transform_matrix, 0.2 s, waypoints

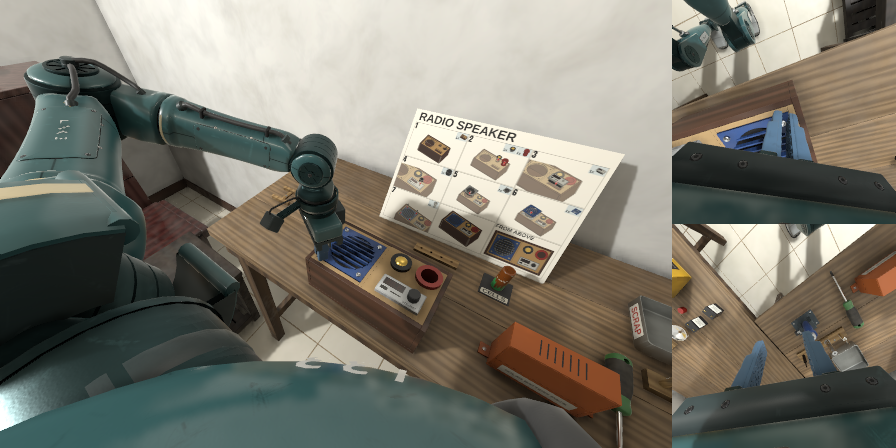R 334 -435 1063, 1 0 -100, 36 93 1, 49. L 337 272 915, 1 0 -100, 51 86 0, 8. Base. Head 37 45. Camera 94 49 1323, 56 43 -71, 61 -80 0
right matrix: -0.932 0.363 0.008 0.334 0.363 0.932 0.004 -0.435 -0.006 0.007 -1.000 1.063; gripper: 0.049
left matrix: -0.860 0.511 0.005 0.337 0.511 0.860 -0.003 0.272 -0.006 0.000 -1.000 0.915; gripper: 0.008
base: 0.000 0.000 0.000
head: 0.651 0.786

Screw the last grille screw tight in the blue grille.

right matrix: -0.932 0.363 0.007 0.334 0.363 0.932 0.004 -0.435 -0.005 0.006 -1.000 1.063
left matrix: -0.481 0.877 0.003 0.339 0.877 0.481 -0.005 0.274 -0.006 0.000 -1.000 0.915; gripper: 0.000
